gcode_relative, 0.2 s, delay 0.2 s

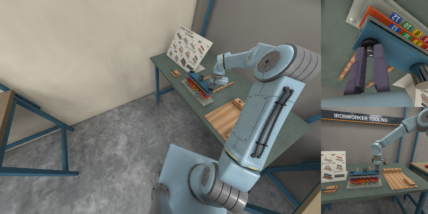R 624 74 149, -1 0 -100, -7 100 0, 11. Camera 5 210 700, 51 20 -84, 36 -93 0

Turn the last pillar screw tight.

G91 G1 X1.6 Y-0.8 Z-0.1 A0.0 B-0.2 C-24.2 S0.0
